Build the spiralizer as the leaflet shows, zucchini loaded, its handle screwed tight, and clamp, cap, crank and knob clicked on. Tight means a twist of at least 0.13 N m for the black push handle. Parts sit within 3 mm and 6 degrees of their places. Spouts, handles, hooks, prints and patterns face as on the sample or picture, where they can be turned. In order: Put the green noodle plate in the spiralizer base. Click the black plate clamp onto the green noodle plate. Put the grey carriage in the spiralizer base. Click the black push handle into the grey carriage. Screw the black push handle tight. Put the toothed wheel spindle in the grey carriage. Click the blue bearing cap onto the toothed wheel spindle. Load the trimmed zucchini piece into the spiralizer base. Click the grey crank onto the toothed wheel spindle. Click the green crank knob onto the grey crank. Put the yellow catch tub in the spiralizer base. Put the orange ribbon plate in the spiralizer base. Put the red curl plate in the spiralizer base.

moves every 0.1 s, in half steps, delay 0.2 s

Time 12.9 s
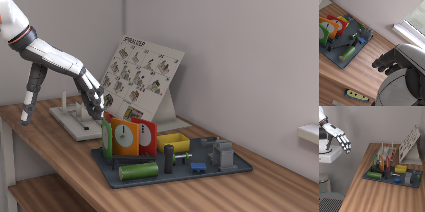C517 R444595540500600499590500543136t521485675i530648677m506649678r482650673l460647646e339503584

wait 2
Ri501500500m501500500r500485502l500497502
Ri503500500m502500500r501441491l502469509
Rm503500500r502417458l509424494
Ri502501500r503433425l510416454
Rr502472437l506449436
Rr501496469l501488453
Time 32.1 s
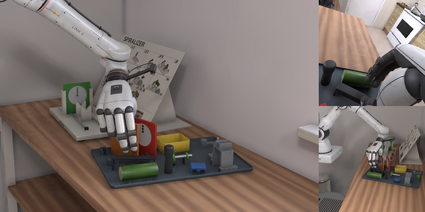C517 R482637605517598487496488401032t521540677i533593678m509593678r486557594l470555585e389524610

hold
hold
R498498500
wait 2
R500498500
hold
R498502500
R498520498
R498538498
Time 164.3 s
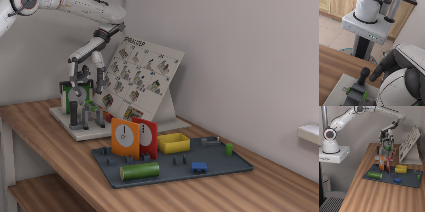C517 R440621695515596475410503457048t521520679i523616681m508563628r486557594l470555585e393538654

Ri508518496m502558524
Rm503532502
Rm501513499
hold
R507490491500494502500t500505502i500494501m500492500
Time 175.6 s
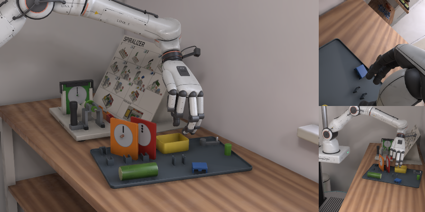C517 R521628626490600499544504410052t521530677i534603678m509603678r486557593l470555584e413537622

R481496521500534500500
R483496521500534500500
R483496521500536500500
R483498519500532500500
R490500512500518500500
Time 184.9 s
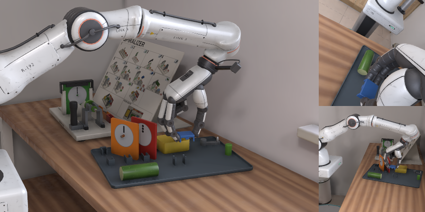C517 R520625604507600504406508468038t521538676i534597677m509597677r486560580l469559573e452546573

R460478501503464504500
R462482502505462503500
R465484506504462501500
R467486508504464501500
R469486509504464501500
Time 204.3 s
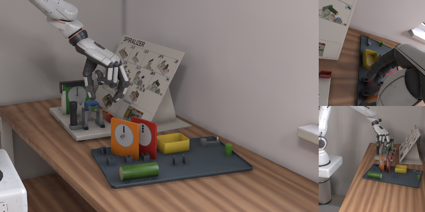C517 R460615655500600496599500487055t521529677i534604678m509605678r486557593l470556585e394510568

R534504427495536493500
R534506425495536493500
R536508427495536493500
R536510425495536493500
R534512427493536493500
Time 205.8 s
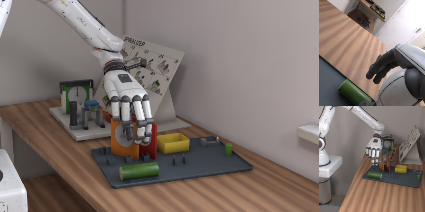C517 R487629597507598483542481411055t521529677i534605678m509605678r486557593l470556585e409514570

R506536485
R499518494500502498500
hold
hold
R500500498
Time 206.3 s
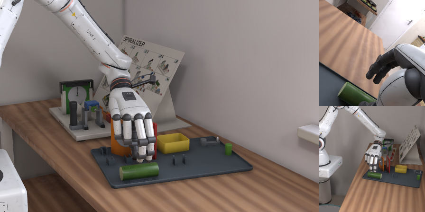C517 R490639591508598481533479408055t521529677i534605678m509605678r486557593l470556585e415518574

R500504498
R498520498
R498538498
R498544498
R498542498t500505500i500497500m500498500
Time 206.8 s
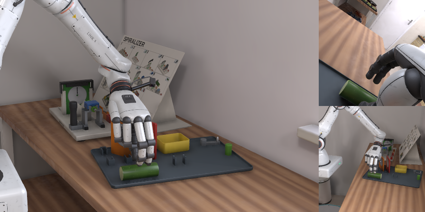C517 R490644592508598481533479408055t521529677i534605678m509605678r486557593l470556585e417519576

R499526496500500500500t500507500i500495500m500496500
R499512496i500495500m500496500
R500502498t500505500i500495500m500496500
Rt500504500i500495500m500496500
Rt500499500i500495500m500496500
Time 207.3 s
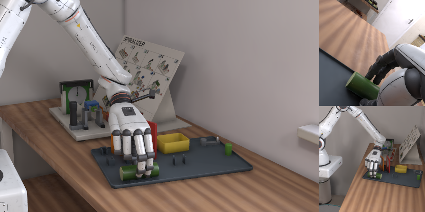C517 R490650591508598480533479408044t521535677i534599678m509601677r486557593l470556585e420522579

Ri499500500m500496501
Rm500496501
Ri500501500m500495500
Rt501505499i500496499m500499499
Rt501509498i500494499m500498498r500500497l500500497
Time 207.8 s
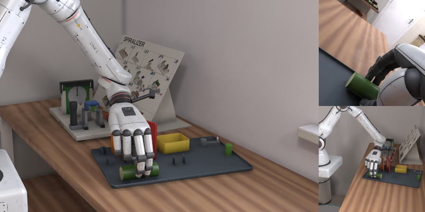C517 R490650592508598480533479408041t521534677i533597678m509595679r486557593l470556585e420522579

Rt501511498m500497498r500500496l501500496
Rr500500496l501501496
Rr500500496l501501496
Rt500508499i499495499r500500496
R500494498r500501496l500501497
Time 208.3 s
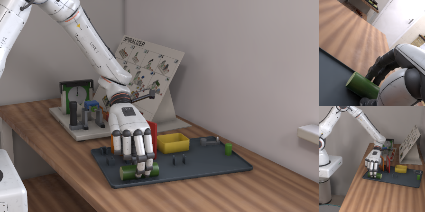C517 R490650592508598480533479408037t521537676i534595678m509595678r486557588l470557580e420522579

R500476498r500501496l500501497
R500456498
R498444498i500496499r499501496l500501497
R496440501500498500500
R494432513500488502500
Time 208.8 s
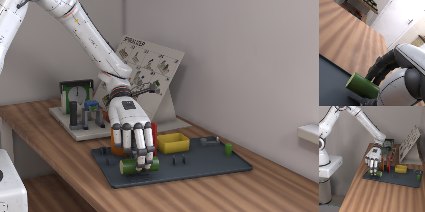C517 R490643591508598480533479408037t521537677i533595678m509595678r486558582l470558575e417519576

R490426524501480504500r500502498l500501498
R485430533501472504500
R484440537501468504500
R484448539501466504500
R484450539503466504500
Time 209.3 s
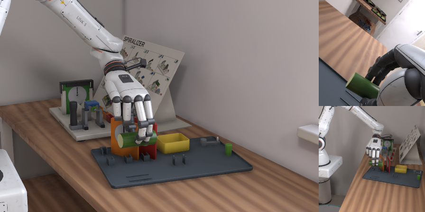C517 R487625599509598483552481417037t521537677i534595678m509595678r486560579l469560572e406512567

R484456537503466506500
R484460537503468506500
R484462539503468504500
R486464539503466504500
R484468539503466506500
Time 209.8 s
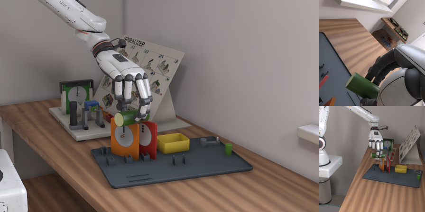C517 R483614609509599486574484435037t521537677i534595678m509595678r486560579l469560572e399509561

R486474537503468506500
R487486533505470503500
R490500524505476503500
R494504513502488502500
hold
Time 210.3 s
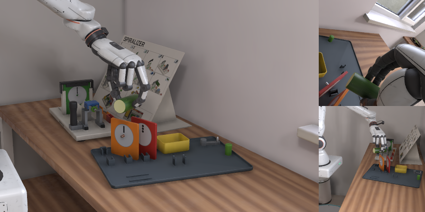C517 R479608621509599491592488463037t521537677i534595678m509595678r486560579l469560572e393506554

hold
hold
B500503500
B499512500
B497524500
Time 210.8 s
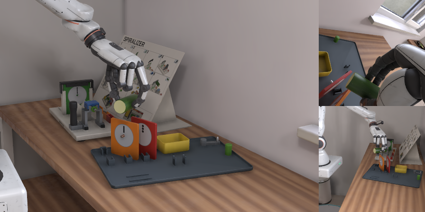C517 R479609622509599491592489464037t521537677i534595678m509595678r486560579l469560572e393506554

B496536500
B495546500
B495553500
B494558499
B493562499
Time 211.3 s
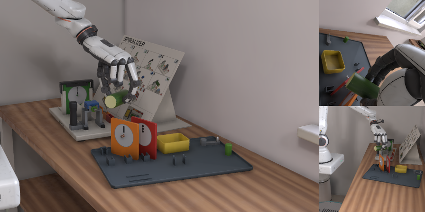C517 R470609637509599492592489463037t521537677i534595678m509595678r486560579l469560572e385506567

B493563500
B494560500
B494556500
B495550500
B496540500
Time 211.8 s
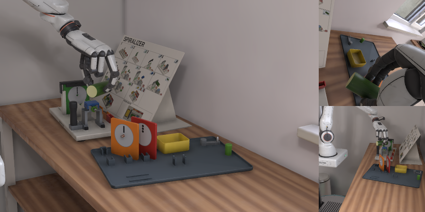C517 R451609668509599491592489463037t521537677i534595678m509595678r486560579l469560572e364506601

B497530500
B498519500
hold
hold
R500498500500498500500 B500500500
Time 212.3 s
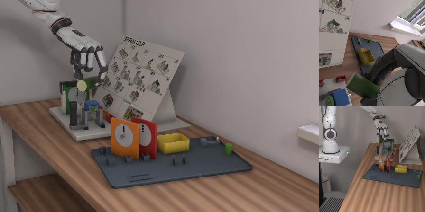C517 R443609681509599491592488463037t521537677i534595678m509595678r486560579l469560572e356506613

R491502520502486502500
R484508537503472504500
R482510540503466506500
R483512541503464506500
R485514543503464506500
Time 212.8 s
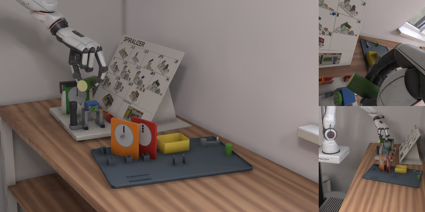C517 R441610687508599494598491480037t521537677i534595678m509595678r486560579l469560572e356506612

R485516543505464505500
R485516543505464505500
R483518541505464505500
R485522541505464505500
R485526541505464505500
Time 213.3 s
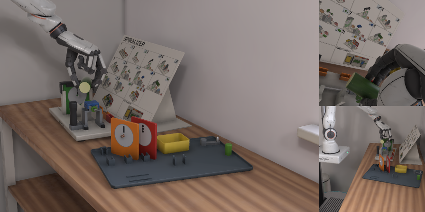C517 R436615700504600497599496514037t521537677i534595678m509595678r486560579l469560572e356506613

R485532541505466505500
R486540537505470505500t502508498r499501500
R490540524505478503500
R496532511504488501500
R498516502
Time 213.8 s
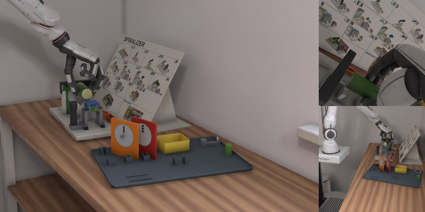C517 R433625711501600500591500542037t522537676i534595678m509595678r485561579l469560572e359508618

R500504498
hold
hold
R499504496
R501512494500498502500
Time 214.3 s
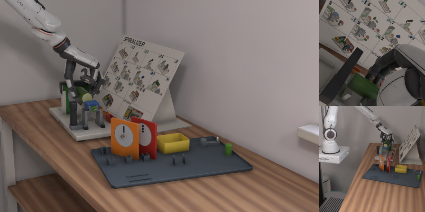C517 R433628712500600501590499544037t522537676i534595678m509595678r485561579l469560572e360508619

R501514496
R500512498
R498512498
R500514498
R500508498t500507499i499495499
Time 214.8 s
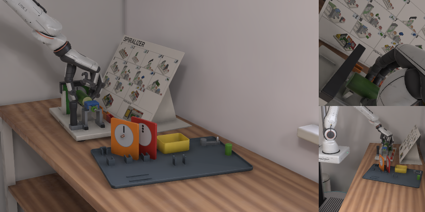C517 R433632712499600501590500544037t522537676i534595678m509595678r485561579l469560572e361508620

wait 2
R499502496t500505499i500496499m500497499
Rt500502500i500499500m500499500
Rt500499500i500501500m500501500
Rt500499500i500502500m500502500
Rt500498500i500502500m500502500
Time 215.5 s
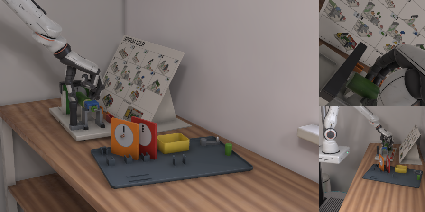C517 R433633712500600501590500544037t521537677i534595678m509595678r485561579l469560572e362509621

Rt500498500i500502500m500502500
Rt500495500i500505500m500505500r500499502l500499502
Ri500505500m500505500
Rr500497508l501497507
Rr500498506l501499504
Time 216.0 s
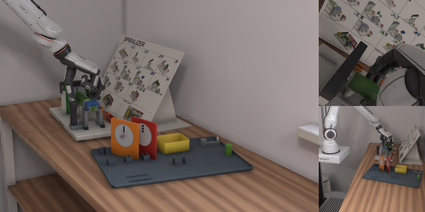C517 R433634712499600501590500544047t521532677i534601678m509601678r485560581l468559573e362509621

R500496498l501498507
R500484498r500500503l501499506
R500472498
R500466498r500500503
R500468498r500500503l501500501
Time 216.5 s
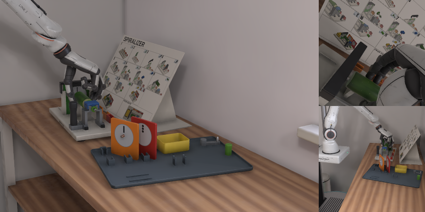C517 R433631712500600501590500544051t521530677i534603678m509603678r486558589l469556583e361508620

R500480498r500500503
Rr500500503
hold
hold
Rt500498500i499503500m500499500
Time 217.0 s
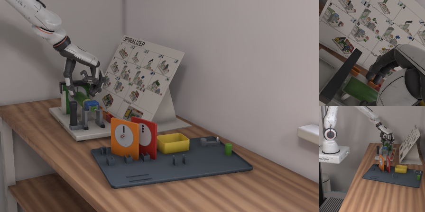C517 R433626712500600501590500544051t521530677i534603678m509603678r486557594l470556584e360508618

Rt500489502i498514503m499489495
Rt500473502i494528502m498465467
Rt500463499i491536498m499464446
Rt501470497i492529495m500479447
Rt501481497i494516496m501494470
Rm501497488
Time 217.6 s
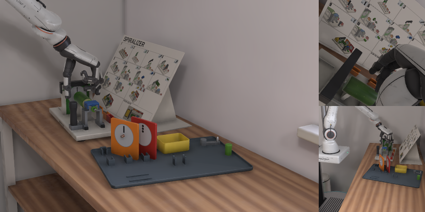C517 R433626712499600501590500544083t521497678i526639679m507564631r486558594l470556584e360508618

Rm501499491
hold
R499496496t500505501i500494502
R501480494502504502500
R506460489503510504500t500505501i500493502
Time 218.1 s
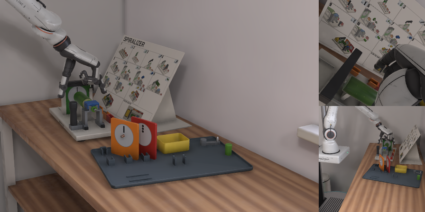C517 R433626712499600501590500544099t522485675i522648676m509562606r486558594l470556584e359508617

R511454480506518509500t500503501
R515462471506528513500t500507502i500493502m500500497r500500497l500500498
R519472468509532515500t499504500i499497500m500500499r500499500l500500501
R519482468509532515500i499498499m500500501r500500501l500500501
R519488466507534515500i500501499
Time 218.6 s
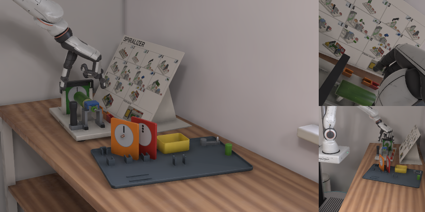C517 R435617707493600507596505529084t522494678i522638679m509562604r486557592l470556583e357506612

R517490469507534515500t500502500i500503498
R517492469508534513500t500504500i500500498
R517496469508532513500t500506499i500500497
R517498471506532513500t500503499i500511497
R518498473506532513500t500504500
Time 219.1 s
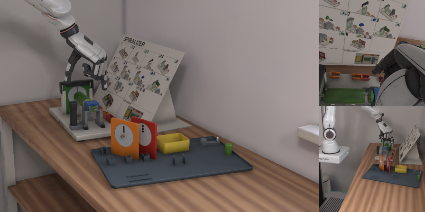C517 R439615699483597520598518498077t521498677i521631680m509562606r486557594l469556585e357506610

R516500473508532513500t500502500i500506500
R516500473508534513500t500505501i500490501m500500498r500500499l501500499
R516500473506534513500t500502500i500497500m500500499r500499500l501500500
R518500475506532513500t500505500i500496499m500500501
R518502475508532511500i500494499m500500501
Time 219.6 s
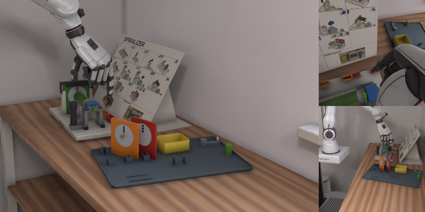C517 R443614693480592534590531470073t521505677i521635679m509562605r486557593l470556584e358506609

R516502475508534511500t500505500i500489500
R516502475508534513500t500504500i500488500r500501500
R516502477508534513500t500506500i500487500
R516504477506534511500t500504500i500490500
R517504479506532511500t500505500i500495500
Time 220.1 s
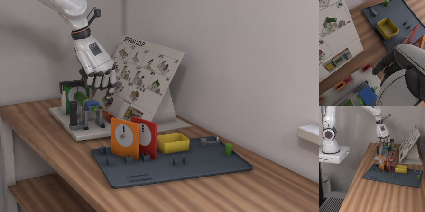C517 R448615688482586547574544448062t521510677i521625678m509562606r486557594l470556585e360506609

R517504481508532511500i500495500
R517504481508532511500t500505500i500495500
R517504479508534511500t500504500i500495500
R519504481508534513500t500506500i500495500
R519504483508534513500i500495500
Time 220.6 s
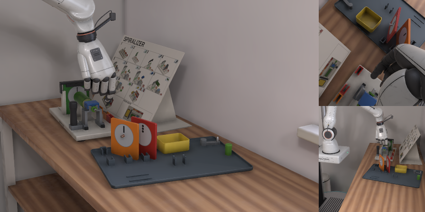C517 R453616683490581558549555432049t521517677i521612678m509562606r486557594l470556585e362507610

R519504483508534511500t500506500i500495500
R517504483508532511500i500496500
R518506485510532510500t500504500i500495500
R520506484510534510500t500505500i500495500
R520504484508534511500t500505500i500495500
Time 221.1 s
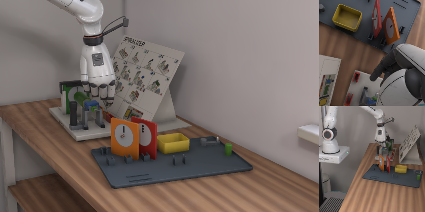C517 R459617678503574567515566427036t521526677i521605678m509562605r486557594l470556585e367508611

R522504484508534513500t500505500i500496500
R522506486510532512500t500505500i500495500
R522506486510532510500t500505500i500495500
R520506488508532511500t500504500i500495500
R522504488510534510500t500504500i500496500
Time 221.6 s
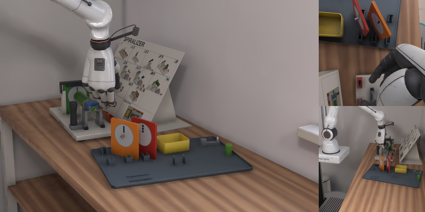C517 R466619675516569571487572432027t521532677i522598678m509562605r486557594l470556585e371509611

R525504490510534510500t500505500
R524506488510532512500t500501500
R525506490510532512500t500504499i500495499m500500499r500500498l500500499
R527504491510532512500t500502500i499499500m499500500r500499500l500499500
R527506491510532512500t500503499i500498499m499500500r500500499l500500499
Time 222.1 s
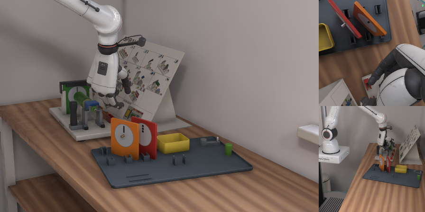C517 R474621672533565569456575450018t522538677i522593678m509562605r486557594l470556585e377511611

R529506491512532510500t499500500i499502500m500500501r500500501l500500501
R529504491512534510500
R529504491512534512500t500499501
R531506493512532512500l501500500
R533504492512532512500i501500500m499500500
